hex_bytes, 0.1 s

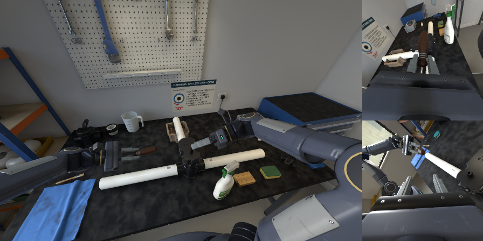R 61 392 349, -89 45 -5, 28 63 72, 55. L -203 464 362, 86 35 38, 23 39 -89, 25. Base. Camera 745, 0 60 80, 100 0 0

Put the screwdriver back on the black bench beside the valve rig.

7C587A75D77E73B6D07F373A7807ED8087BA784FFC800800800
